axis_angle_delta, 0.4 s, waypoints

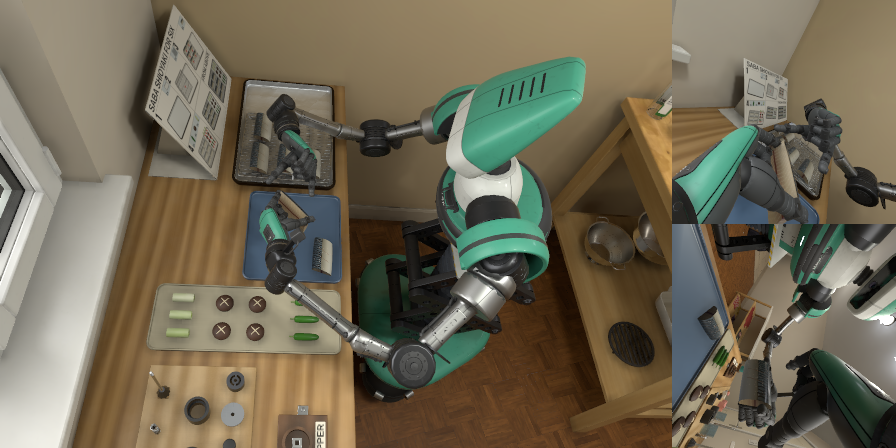R 528 -17 194, 33 91 -23, -92 37 15, 71, tips 15 -12 123, 16 103 125, 6 44 75, -10 40 66, -22 39 60. L 520 26 168, -53 -76 -37, -79 61 -13, 63, tips 15 7 125, 15 -98 126, 6 -45 63, -10 -43 57, -22 -42 51. Base. Camera 559 724 1191, -12 -53 -84, -99 3 12

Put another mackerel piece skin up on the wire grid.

right position: 0.0 0.4 0.2; rotation: 0.47 -0.81 0.35 0.5; gripper: 7.2; thumb: 0.0 0.1 0.0; index: -0.1 0.4 -0.2; middle: 0.0 0.0 -0.1; ring: 0.0 0.0 0.0; little: 0.0 0.0 0.0
left position: 2.1 1.9 1.5; rotation: -0.46 0.73 0.50 17.2; gripper: 4.8; thumb: 0.0 -1.9 0.3; index: 0.0 1.7 0.3; middle: 0.0 0.0 0.0; ring: 0.0 0.0 0.0; little: 0.0 0.0 0.0
base: 0.0 0.0 0.0
